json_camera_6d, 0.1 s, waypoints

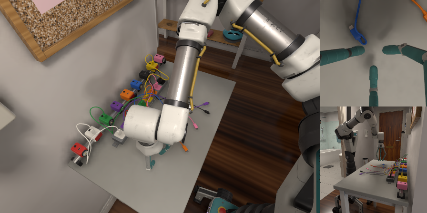R -21 183 660, 7 50 87, 75 55 -37, 36, tips 0 -24 199, 21 12 200, -21 12 200. Base. Camera 681, -4 -62 -79
{"arm": {"position": [-0.021, 0.183, 0.660], "rotation": [0.656, -0.676, 0.336, 0.752, 0.546, -0.370], "gripper": 0.036, "thumb": [0.000, -0.024, 0.199], "index": [0.021, 0.012, 0.200], "middle": [-0.021, 0.012, 0.200]}, "base": [0.000, 0.000, 0.000]}

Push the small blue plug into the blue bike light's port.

{"arm": {"position": [-0.021, 0.150, 0.667], "rotation": [0.851, -0.501, 0.156, 0.520, 0.845, -0.121], "gripper": 0.035, "thumb": [0.000, -0.023, 0.199], "index": [0.021, 0.012, 0.199], "middle": [-0.020, 0.012, 0.199]}, "base": [0.000, 0.000, 0.000]}
